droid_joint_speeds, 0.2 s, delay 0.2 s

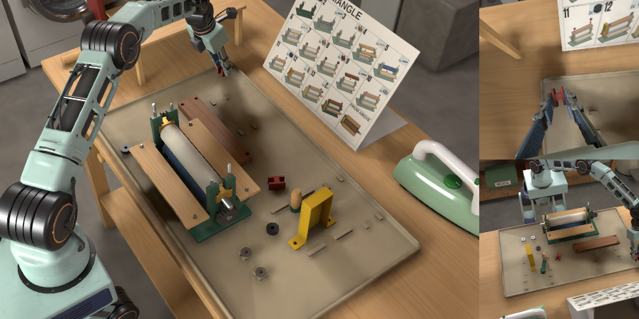R joints -39 63 -10 49 0 50 26, 680 402 54, 34 6 -94, 17 -99 0, 25. Torso joints 368. Base. Camera -9 -695 1112, 37 55 -75, 83 -56 0

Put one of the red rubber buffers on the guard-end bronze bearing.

[-0.13, -0.70, -0.08, 1.01, -0.04, -0.27, 0.10, 1.00, 0.000, 0.000, 0.000, 0.00]
